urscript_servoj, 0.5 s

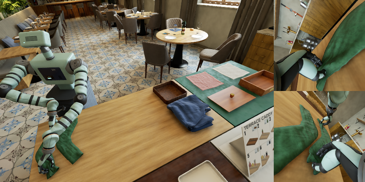R joints 98 12 -110 101 66 -86 152, 418 69 12, 6 0 -100, 100 7 6, 25, tips 13 23 103, 18 59 104, 4 63 104. L joints 65 28 -48 46 67 -50 -3, 700 179 13, 17 22 -96, -79 62 0, 17, tips 14 -28 102, 17 -55 104, 4 -61 105. Torso joints 244. Base. Camera 1021 780 853, -78 -8 -62, -5 100 -6
servoj([1.7147, 0.2157, -1.9250, 1.7594, 1.1471, -1.5074, 2.6465]) # right
rq_move(176) # right
set_thumb([0.013, 0.023, 0.103]) # right
set_index([0.018, 0.059, 0.104]) # right
set_middle([0.004, 0.063, 0.104]) # right
servoj([1.1354, 0.4907, -0.8428, 0.8020, 1.1765, -0.8736, -0.0596]) # left
rq_move(200) # left
set_thumb([0.014, -0.028, 0.102]) # left
set_index([0.017, -0.055, 0.104]) # left
set_middle([0.004, -0.061, 0.105]) # left
set_torso([0.244])
set_base([0.000, 0.000, 0.0000])

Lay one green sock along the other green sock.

servoj([1.7044, 0.2123, -1.9276, 1.7296, 1.1314, -1.4893, 2.6250]) # right
rq_move(255) # right
set_thumb([0.016, 0.053, 0.092]) # right
set_index([0.017, 0.036, 0.097]) # right
set_middle([0.003, 0.045, 0.101]) # right
servoj([1.1373, 0.4855, -0.8435, 0.7874, 1.1782, -0.8711, -0.0691]) # left
rq_move(255) # left
set_thumb([0.016, -0.049, 0.094]) # left
set_index([0.017, -0.038, 0.099]) # left
set_middle([0.003, -0.047, 0.102]) # left
